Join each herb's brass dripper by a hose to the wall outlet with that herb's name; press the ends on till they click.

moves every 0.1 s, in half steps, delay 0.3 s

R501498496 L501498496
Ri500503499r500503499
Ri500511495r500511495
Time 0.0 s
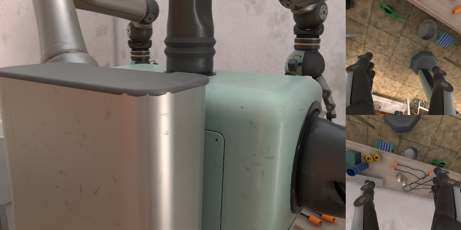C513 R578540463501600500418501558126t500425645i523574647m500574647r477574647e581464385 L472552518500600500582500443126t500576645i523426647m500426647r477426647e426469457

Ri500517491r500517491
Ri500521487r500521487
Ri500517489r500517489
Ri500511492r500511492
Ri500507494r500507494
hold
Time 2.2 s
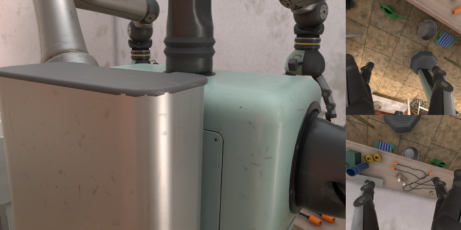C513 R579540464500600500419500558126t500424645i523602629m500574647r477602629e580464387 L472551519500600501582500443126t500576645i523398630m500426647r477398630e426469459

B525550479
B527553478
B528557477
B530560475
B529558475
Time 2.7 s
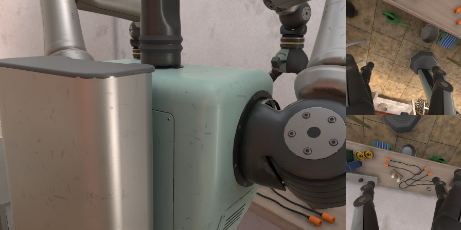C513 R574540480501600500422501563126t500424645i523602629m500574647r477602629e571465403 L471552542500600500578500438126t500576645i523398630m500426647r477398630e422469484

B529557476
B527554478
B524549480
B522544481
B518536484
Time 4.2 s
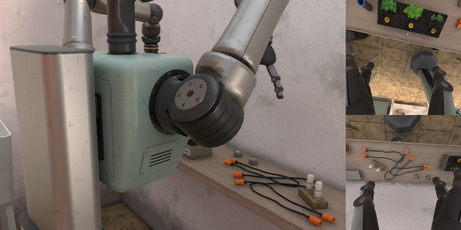C513 R567540522500600500434500575126t500424645i523602629m500574647r477602629e551464446 L475551600500600500567500426126t500576645i523398630m500426647r477398630e417468552

hold
hold
hold
R502506497501492498500t500503500m500497500 Lt500497500m500504500
R508512496500482497500t500507500m500493500 Lt500493500m500507500
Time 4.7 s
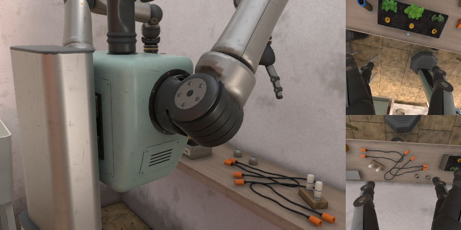C513 R567540523500600499434501575126t500424645i523602629m500574647r477602629e551464447 L475552601500600500567500426126t500576645i523398630m500426647r477398630e417469552

R518522494499468494500t500510500m500491500 Lt500490500m500510500
R525530492501458493500t500511500m500490500 Lt500489500m500510500
R527534491499450492500t500509500m500490500 Lt500491500m500510500
R529536493498448490500t500508499m500489499 Lt500492500m500510500
R529538493499446489500t500506499m500489499e513510503 Lt500494500m500511500
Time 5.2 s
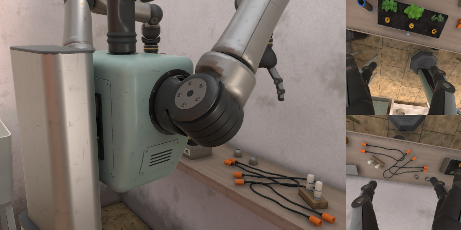C513 R569543523503600499424503565118t500431645i523602629m500567647r477602629e552465446 L475552601500600500567500426118t500569645i523398630m500433647r477398630e417469552

R529538493498448490500t500506500m500489500e524520502 Lt500494499m500511500
R529538493498448490500t500506500m500490499e529526505 Lt500494499m500511500
R532538492496446489500t500508500m500489495e529526505 Lt500493499m500511500
R530536491493446489500t500509500m500489490e523522506 Lt500492500m500511500
R529536493493448489500t500509499m500489486e522524508 Lt500491500m500505500
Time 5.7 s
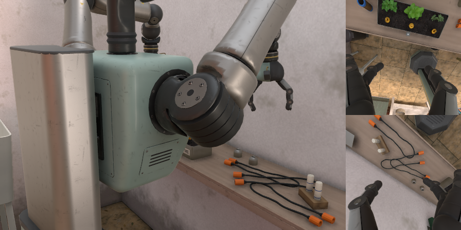C513 R577554522512599500403511521090t500442645i523602629m500550646r477602629e556467446 L475552601500600500567500426090t500558646i523398630m500449647r477398630e417469552

R529536493492450488500t500509496m500490489e525530507 Lt500491500m500505500
R530538491492448488500t500509493m500490494e522528508 Lt500491500m500504500
R529538493490448490500t500509491m500490498e521526506 Lt500491500
R529536493489448488500t500509488m500490499e518526507 Lt500501500
R529538493489448488500t500509489m500494499e519530508 Lt500494499i500501501m500513497r500501501
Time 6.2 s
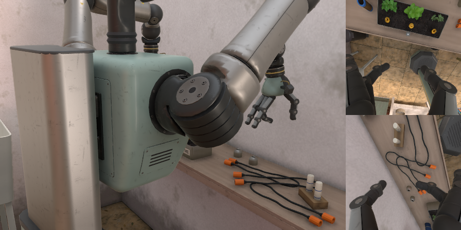C513 R586565520521598502407520471061t500453644i523602629m500532633r477602629e563473446 L475552601500600500567500426068t500547645i523398630m500462647r477398630e417469552

R529536493487450487500t500509493m500495500e518528507 Lt500499500i500499499m500501500r500499499
R529538493486450489500t500507497e519530508 Lt500495500m500498500
R529538493486448489500t500506500m500497500e518528507 Li500499499r500499499
R530538491484450488500t500506501e519532505 Lt500497500
R530538491483450486500t500506501m500499500e517532508
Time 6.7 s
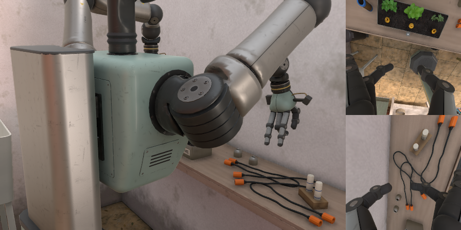C513 R594575519530595503435523427035t500468629i523602629m500521630r477602629e569480447 L475552601500600500567500426051t500540645i523398630m500471646r477398630e417469552

R531538494483450486500t500505500e518534507
R528536494482450488500t500505500e515532507
R526538493482452488500t500501499i500500501m500498499r500500501e515536507
R527538491482452488500t500503498i500498502m500494497r500498502e513532506
R527540491479452488500t500502500i500500501m500501500r500500501e515538507
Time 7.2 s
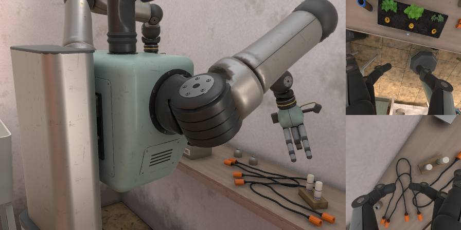C513 R603586518539592504479513403024t500477629i523602629m500518631r477602629e574488447 L475552601500600500567500426054t500537645i523399630m500466646r477399630e417468552

R528542494479454488500m500502501e519548505
R532548492482462488500e523556500
R535550492486472492500e524562499
R532546492492482494500i500502498r500502498e522558495
R523534493e517546495
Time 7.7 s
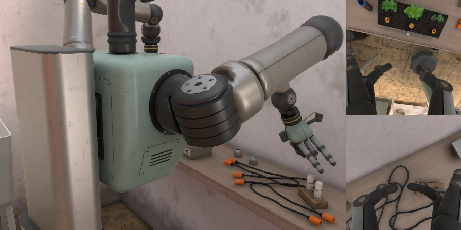C513 R611598517546589505526493404019t500480629i523603629m500517630r477603629e578498448 L475552601500600500567500426054t500537645i523399630m500466646r477399630e417469552

R511516496e508526496
R502502497500500500500
hold
hold
hold
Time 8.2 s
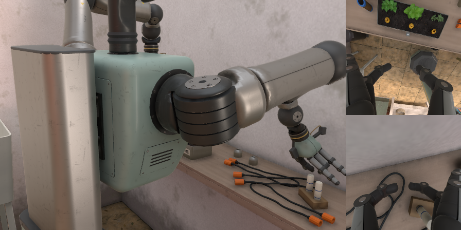C513 R618608516549587506539484409020t500480629i523601631m500518631r477601631e583510447 L475552601500600500567500426054t500537645i523399630m500466646r477399630e417469552

hold
hold
R497498498
R498498496 L499496494
R498496496 L498496493
hold
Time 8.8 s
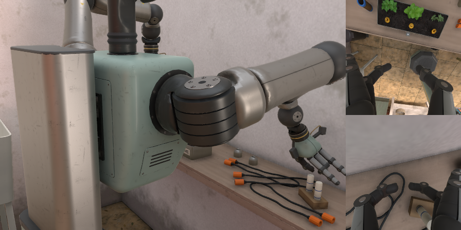C513 R618608515549587506539484409020t500480629i523601631m500518631r477601631e583510447 L475552601500600500567500426054t500537645i523399630m500466646r477399630e417469552

hold
hold
R504512495
R507526495
R511540493
R513548493
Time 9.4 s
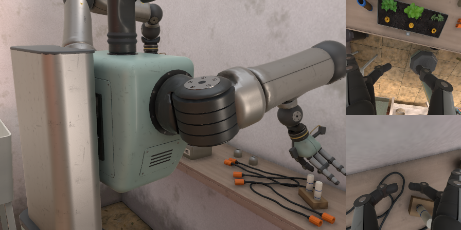C513 R618608515549587506539484409020t500480629i523601631m500518631r477601631e583510447 L475552600500600500567500426054t500537645i523399630m500466646r477399630e416469552

R511546493
R507536495e504538501
R502526497501498498500e507536495
R500516497
R499512494
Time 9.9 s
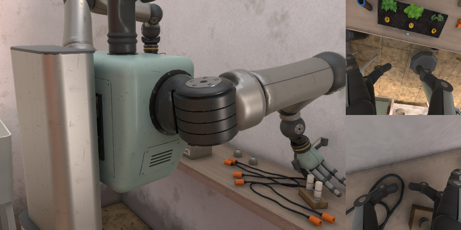C513 R621619514549587506539484409020t500480629i523601631m500518631r477601631e584517448 L475552600500600500567500426054t500537645i523399630m500466646r477399630e416469552

R499512494499500502500t500498502
hold
Rt500497503
Rt500496504
Rt500495504
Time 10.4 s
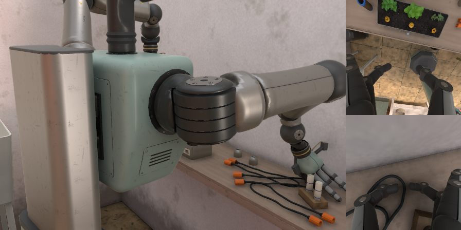C513 R621622515549587507539485409018t500482627i523601631m500518631r477601631e585521447 L475552600500600500567500426054t500537645i523399630m500466646r477399630e416468552

Rt500498503i500502498m500498500r500502498
R499506492t500502503m500495500
R499502492
Rt500503502i500502498m500495500r500502498
Rt500503501m500495500
Rt500503501m500495500
Rt500503501m500495500
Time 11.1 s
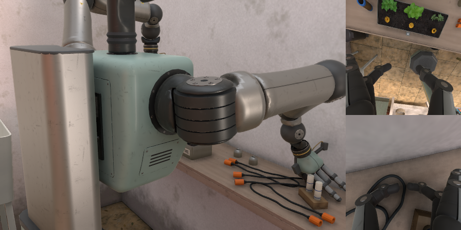C513 R621622515549587507540485409012t500484628i523601631m500514631r477601631e585521447 L475552601500600500567500426054t500537645i523399630m500466646r477399630e417468552

Rt500503501m500495500
Rt500503501m500495500
R501500496t500503501m500495500
R501494496t500503501m500495500
R501486496t500504500m500494499
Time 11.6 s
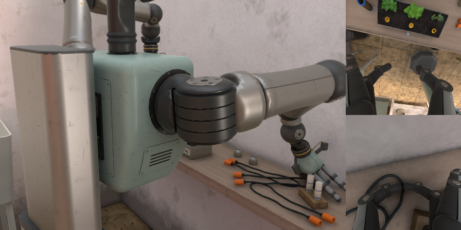C513 R621622515549587507540485409001t500488628i523600631m500507631r477600631e585521447 L475552600500600500567500426054t500537645i523399630m500466646r477399630e416468552

R498476496t500505499
R494464498t500503498i500502498m500494496r500502498
R490454500t500505497i500500499m500491494r500500499
R484444500t500507495i500496503m500488491r500496503
R482436501i500494505r500494505
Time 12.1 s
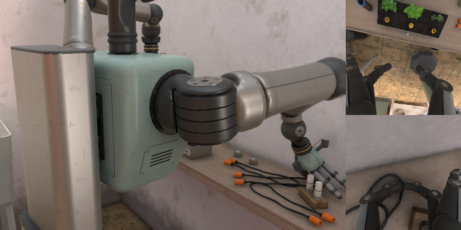C513 R621618514549587506540484410000t500490631i523600631m500506633r477600631e585519446 L475552600500600500567500426054t500537645i523399630m500466646r477399630e416468552

R476426501502500501500i500495504r500495504
R469420503503498502500i500497502m500488492r500497502
R461414504i500497502r500497502
R452412505502498504500e478436502
R444414509502498504500i500497502r500497502e465420505
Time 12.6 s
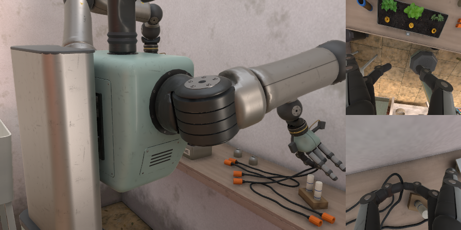C513 R616601515549587507540485409000t500490630i523592638m500506633r477592638e585509444 L475552601500600500567500426054t500537645i523399630m500466646r477399630e416468552

R436418510502498504500i500497502r500497502e455416508
R427424511503498505500e454424507
R424430511503496505500e453432504
R422434512505496507500e455440502
R418436513505498507500e456450503
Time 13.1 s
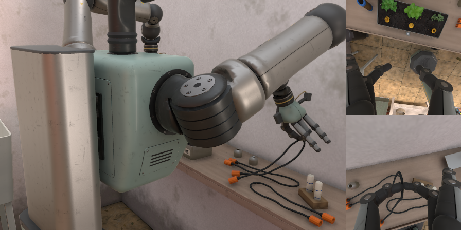C513 R601578518546588511542489410000t500490630i523588641m500506633r477588641e578490443 L475552601500600500567500426054t500537645i523399630m500466646r477399630e416468552

R416440512503498505500e451450504
R416440512503496505500e452454502
R422436512505496507500e462464500
R428434509505498507500e465468495
R435438502505500507500e456460491
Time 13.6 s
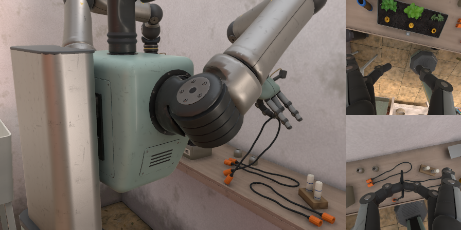C513 R578561523541590516545495411000t500490630i523587641m500506633r477587641e565473443 L475552600500600500567500426054t500537645i523399630m500466646r477399630e417468552

R438440497505502507500e457460486
R445446495503502505500e469472488
R455448492503502505500
R466454491503504505500
R475460490505504504500e481482485
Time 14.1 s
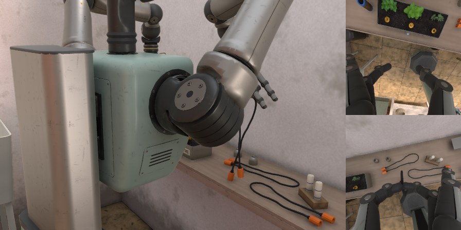C513 R559544525536591521545502411000t500490630i523587641m500506633r477587641e553462440 L475552600500600500567500426054t500537645i523399630m500466646r477399630e417468552

R479472488505504504500e478480483
R483478486502504504500e481484485
R487486487500504503500
R490494490502504501500
R495500493
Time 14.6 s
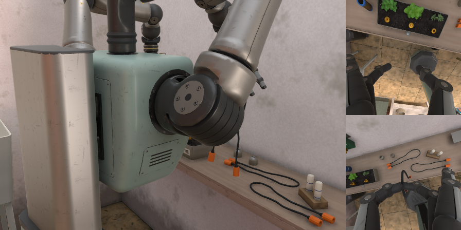C513 R551534523534591523542507409000t500490630i523587641m500506633r477587641e547456435 L475552600500600500567500426054t500537645i523399630m500466646r477399630e417468552

hold
hold
hold
hold
hold
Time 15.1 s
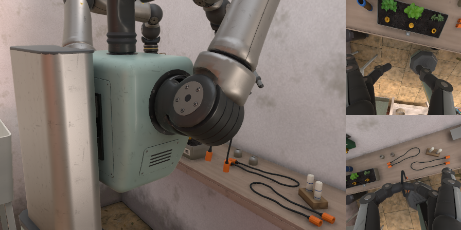C513 R549533522533592522540508409000t500490630i523587641m500506633r477587641e546455434 L475552601500600500567500426054t500537645i523399630m500466646r477399630e417468552

hold
hold
hold
hold
hold
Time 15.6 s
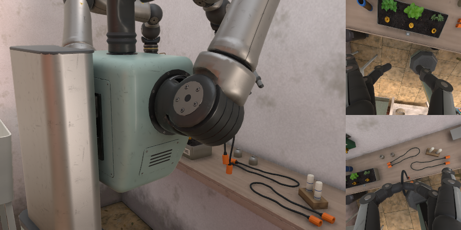C513 R549533522533592522540508409000t500490630i523587641m500506633r477587641e546455434 L475552600500600500567500426054t500537645i523399630m500466646r477399630e417468552

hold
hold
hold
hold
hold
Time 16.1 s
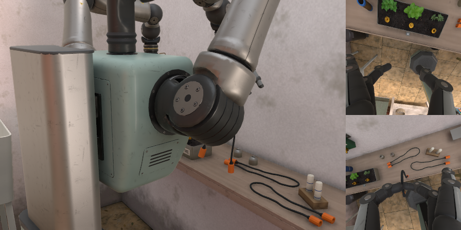C513 R549533522533592522540508409000t500490630i523587641m500506633r477587641e546455434 L475552600500600500567500426054t500537645i523399630m500466646r477399630e417468552

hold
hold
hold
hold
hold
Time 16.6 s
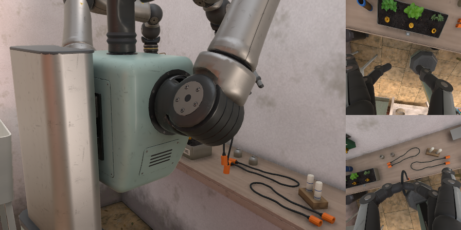C513 R549533522533592522540508409000t500490630i523587641m500506633r477587641e546455434 L475552600500600500567500426054t500537645i523399630m500466646r477399630e417468552

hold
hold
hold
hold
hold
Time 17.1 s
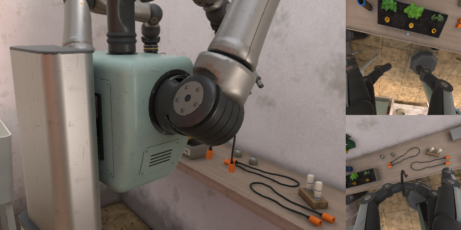C513 R549533522533592522540508409000t500490630i523587641m500506633r477587641e546455434 L475552600500600500567500426054t500537645i523399630m500466646r477399630e417468552

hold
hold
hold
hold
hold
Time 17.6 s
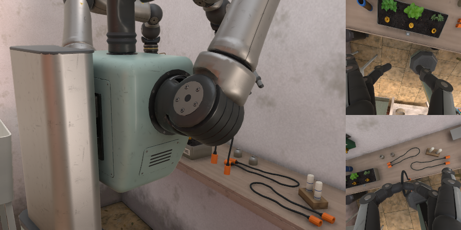C513 R549533522533592522540508409000t500490630i523587641m500506633r477587641e546455434 L475552600500600500567500426054t500537645i523399630m500466646r477399630e417468552

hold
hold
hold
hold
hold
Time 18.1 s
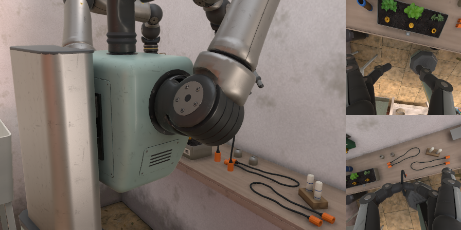C513 R549533522533592522540508409000t500490630i523587641m500506633r477587641e546455434 L475552600500600500567500426054t500537645i523399630m500466646r477399630e417468552

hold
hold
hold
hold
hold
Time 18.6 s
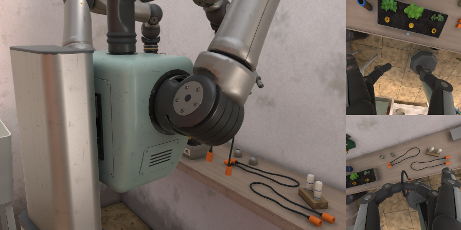C513 R549533522533592522540508409000t500490630i523587641m500506633r477587641e546455434 L475552600500600500567500426054t500537645i523399630m500466646r477399630e417468552

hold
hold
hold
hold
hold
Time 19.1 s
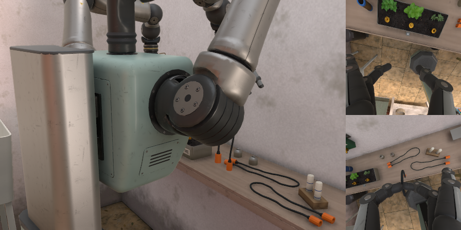C513 R549533522533592522540508409000t500490630i523587641m500506633r477587641e546455434 L475552600500600500567500426054t500537645i523399630m500466646r477399630e417468552

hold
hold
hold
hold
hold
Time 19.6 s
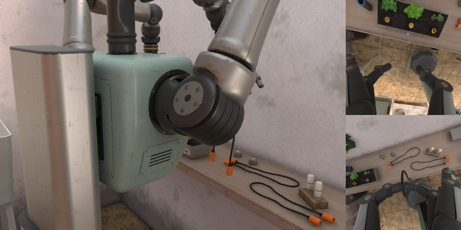C513 R549533522533592522540508409000t500490630i523587641m500506633r477587641e546455434 L475552600500600500567500426054t500537645i523399630m500466646r477399630e417468552

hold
B500505501
B500512503
B499521504
R493498502 B499528506
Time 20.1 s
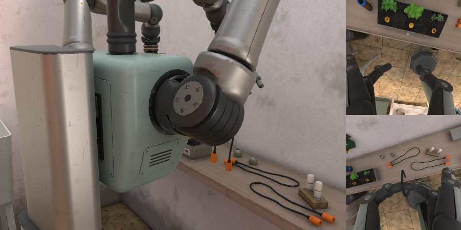C513 R549533522533592522540508409000t500490630i523587641m500506633r477587641e546455434 L475552600500600500567500426054t500537645i523399630m500466646r477399630e417468552

B499536507
B498542508
B498547509
B498552511
B498556512
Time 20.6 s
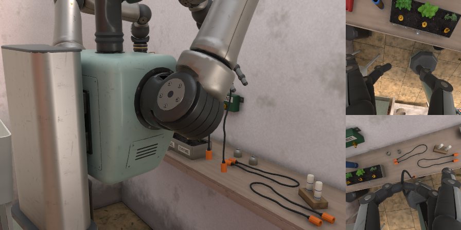C513 R537533534533592523542508410000t500490630i523587641m500506633r477587641e537455445 L461552611500600500568500427054t500537645i523399630m500466646r477399630e406469560

B498560512
B498562512
B497561512
B497561513
B497560513
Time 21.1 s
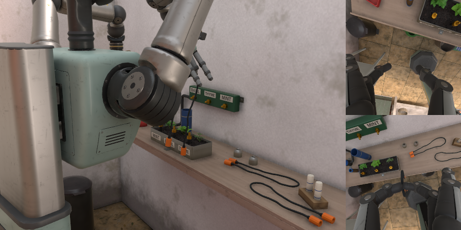C513 R511533559532592525546508411000t500490630i523587641m500506633r477587641e516455469 L432552633500600500571500430054t500537645i523399630m500466646r477399630e380469579

B498557512
B498554511
B498549510
B498545509
B499538507
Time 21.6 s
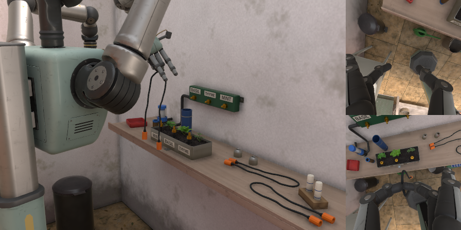C513 R482533585531592526550508414000t500490630i523587641m500506633r477587641e491455495 L399552655500600500575500433054t500537645i523399630m500466646r477399630e349468599

B499532506
B499525505
B499517504
B500508502
hold
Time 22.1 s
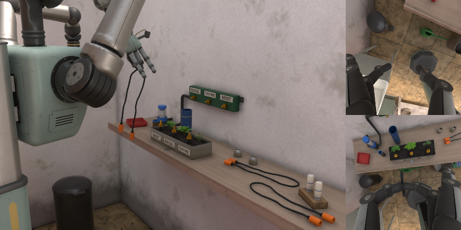C513 R462533601530592527552508415000t500490630i523587641m500506633r477587641e473455512 L377552669500600500577500436054t500537645i523399630m500466646r477399630e328468612

hold
hold
hold
hold
hold
